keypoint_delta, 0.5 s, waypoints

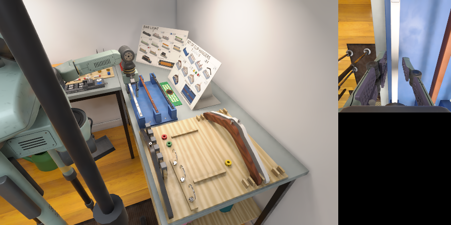R -224 610 918, 0 100 0, 94 0 33, 30. Base. Camera 681, -2 63 77, 100 3 0

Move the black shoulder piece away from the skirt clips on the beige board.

R508470473493500498508500503 B500500500
